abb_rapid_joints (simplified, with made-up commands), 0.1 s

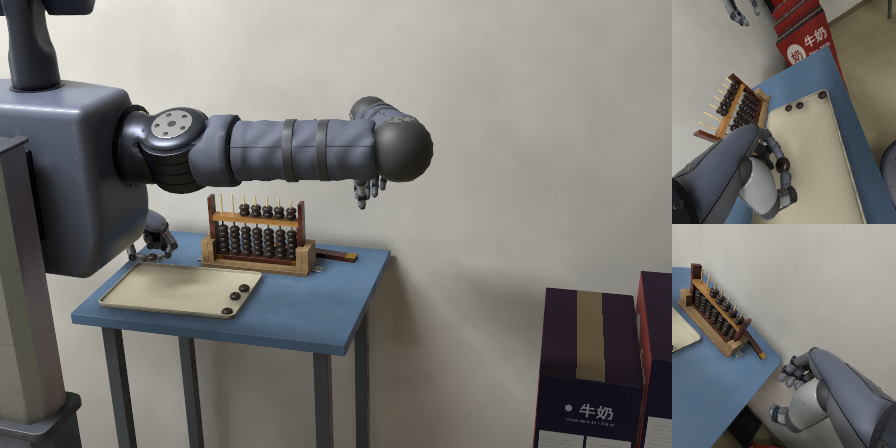R joints 115 84 -121 113 -99 47 -166, 498 -380 1077, 0 0 -100, 95 30 0, 33, tips 15 23 125, 21 71 125, 4 71 126, -12 72 122, -28 73 109. L joints 87 39 -123 121 37 -32 50, 401 49 925, 0 0 -100, -48 88 0, 9, tips 18 -30 106, 18 -64 107, 7 -44 67, -9 -40 59, -21 -40 54. Torso joints 798. Camera -1049 -842 1707, 87 29 -39, 31 -95 -2
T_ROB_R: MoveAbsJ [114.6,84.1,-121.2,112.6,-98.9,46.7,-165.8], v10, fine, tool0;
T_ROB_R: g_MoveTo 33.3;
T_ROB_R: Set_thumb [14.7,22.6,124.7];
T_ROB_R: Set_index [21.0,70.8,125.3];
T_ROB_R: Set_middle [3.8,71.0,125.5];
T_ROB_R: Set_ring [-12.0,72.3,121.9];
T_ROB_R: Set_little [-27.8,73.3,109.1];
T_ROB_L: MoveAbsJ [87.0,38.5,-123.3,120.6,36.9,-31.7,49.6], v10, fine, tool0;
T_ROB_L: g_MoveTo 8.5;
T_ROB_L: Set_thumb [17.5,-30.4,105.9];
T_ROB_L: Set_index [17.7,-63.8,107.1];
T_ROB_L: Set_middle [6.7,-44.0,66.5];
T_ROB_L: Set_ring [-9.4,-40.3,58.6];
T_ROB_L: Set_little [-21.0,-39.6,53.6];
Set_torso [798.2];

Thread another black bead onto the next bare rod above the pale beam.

T_ROB_R: MoveAbsJ [114.6,84.1,-121.2,112.5,-98.8,46.7,-165.9], v10, fine, tool0;
T_ROB_R: g_MoveTo 33.2;
T_ROB_R: Set_thumb [14.8,22.6,124.7];
T_ROB_R: Set_index [20.9,70.9,125.3];
T_ROB_R: Set_middle [3.9,70.7,125.4];
T_ROB_R: Set_ring [-12.0,72.4,121.8];
T_ROB_R: Set_little [-27.7,73.3,109.1];
T_ROB_L: MoveAbsJ [86.9,35.6,-117.3,118.7,39.3,-39.6,56.8], v300, fine, tool0;
T_ROB_L: g_MoveTo 0.0;
T_ROB_L: Set_thumb [18.3,-36.7,103.5];
T_ROB_L: Set_index [18.8,-57.1,104.5];
T_ROB_L: Set_middle [6.7,-44.0,63.9];
T_ROB_L: Set_ring [-9.9,-41.4,56.4];
T_ROB_L: Set_little [-20.9,-40.4,52.5];
